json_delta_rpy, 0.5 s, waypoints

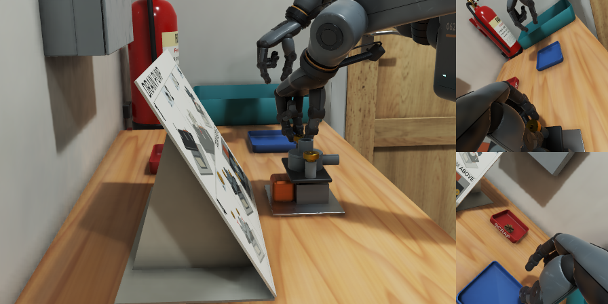R 509 -188 171, -1 0 -100, 100 0 -1, 14, tips 17 26 124, 25 67 125, 6 44 75, -13 40 66. L 551 148 108, 1 0 -100, -33 95 -1, 17, tips 17 -30 123, 25 -64 125, 6 -64 124, -13 -42 57. Camera 858 1060 341, -17 -95 -27, -98 19 -2

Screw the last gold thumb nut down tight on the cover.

{"right": {"position": {"x": -0.3, "y": -0.5, "z": 0.1}, "thumb": {"thumb_x": 0.0, "thumb_y": -0.4, "thumb_z": 0.0}, "index": {"index_x": 0.0, "index_y": 0.1, "index_z": 0.0}, "middle": {"middle_x": 0.0, "middle_y": 0.0, "middle_z": -0.5}, "ring": {"ring_x": -0.1, "ring_y": -0.1, "ring_z": -0.2}}, "left": {"position": {"x": -1.3, "y": 2.6, "z": 1.2}, "rotation": {"roll": 0.1, "pitch": -0.2, "yaw": -63.2}, "grip": 0.03, "thumb": {"thumb_x": 2.0, "thumb_y": -16.4, "thumb_z": -5.1}, "index": {"index_x": -0.9, "index_y": 9.0, "index_z": -3.4}, "middle": {"middle_x": 0.0, "middle_y": 7.2, "middle_z": -2.8}, "ring": {"ring_x": 0.2, "ring_y": 0.4, "ring_z": 0.3}}}
